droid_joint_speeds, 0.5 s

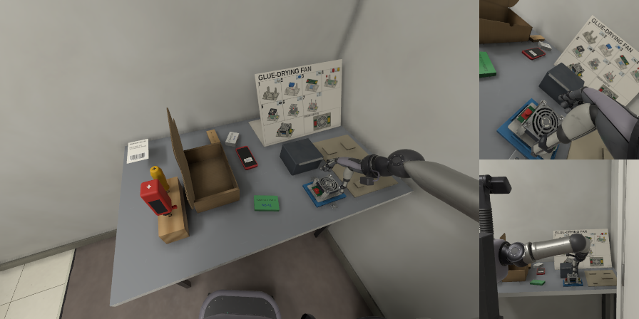R joints 144 73 18 99 -51 -37 -21, 486 -295 81, -10 23 -97, 92 38 0, 81, tips 13 -10 103, 18 88 105, 3 81 106, -10 75 104. Torso joints 718. Base. Head 2 50. Camera 128 1 587, 65 3 -76, 4 -100 0

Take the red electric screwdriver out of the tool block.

[0.14, 0.00, -0.05, 0.13, -0.07, -0.04, 0.06, 0.18, 0.000, 0.022, 0.002, 0.000, -0.024, 0.003, -0.001, -0.024, 0.001, 0.000, -0.013, -0.002, 0.000, 0.000, 0.000, 0.000, 0.00, 0.00]
